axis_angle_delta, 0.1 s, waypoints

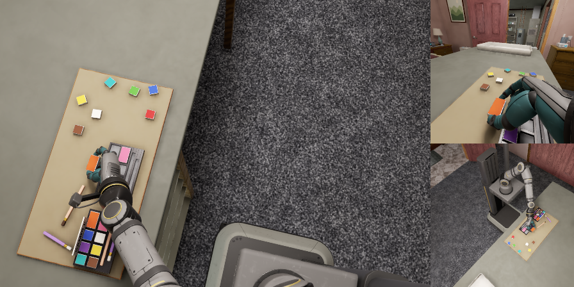R 557 -209 52, 66 -4 -75, -6 -100 0, 22, tips 13 15 104, 13 62 105, 6 37 58. Base. Camera 241 -71 1048, 5 -24 -97, -97 -22 1

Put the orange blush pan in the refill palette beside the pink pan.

position: -2.5 -3.0 -0.7; rotation: 0.11 0.60 0.80 2.9; gripper: 0.8; thumb: 0.0 0.5 0.0; index: 0.0 -0.5 0.0
base: 0.0 0.0 0.0
